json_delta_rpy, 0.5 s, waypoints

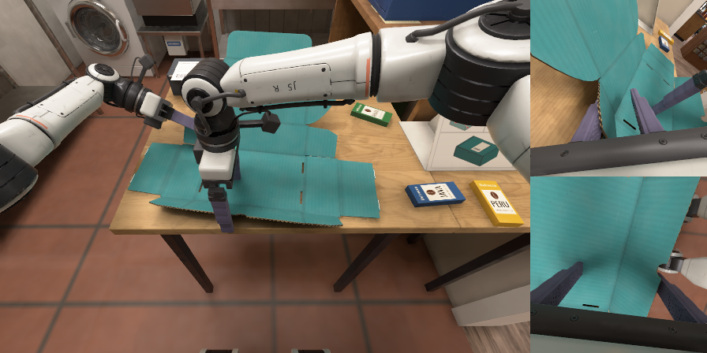R 429 73 23, -4 -1 -100, -100 4 4, 127. L 610 128 49, -5 -86 -51, -75 -31 59, 44. Base. Head 0 52. Camera 145 0 462, 62 0 -78, 0 -100 0

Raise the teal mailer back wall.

{"right": {"position": {"x": -4.7, "y": 2.3, "z": -8.1}, "rotation": {"roll": 0.7, "pitch": 2.7, "yaw": 1.5}}, "left": {"position": {"x": -15.8, "y": 3.3, "z": 2.7}, "rotation": {"roll": -0.8, "pitch": -15.4, "yaw": -9.8}, "grip": 0.25}, "base": {"forward": -0.1, "left": 0.0, "turn_left": 0.0}, "head": {"pan": -0.1, "tilt": 0.0}}
